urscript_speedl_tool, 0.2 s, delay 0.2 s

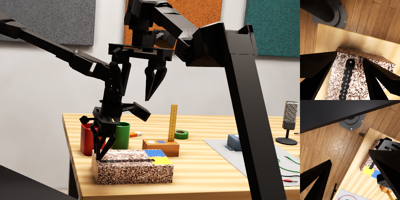R -16 186 943, 0 100 -5, -80 3 60, 66. L -101 375 1077, -9 100 0, -23 -2 97, 46. Camera 451, 2 21 98, 100 -8 0

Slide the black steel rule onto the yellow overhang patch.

speedl(in_tool([0.000, 0.000, 0.000, 0.00, 0.00, 0.00]), a=5) # right
rq_move(0) # right
speedl(in_tool([-0.008, -0.002, 0.016, 0.04, -0.02, -0.03]), a=5) # left
rq_move(204) # left
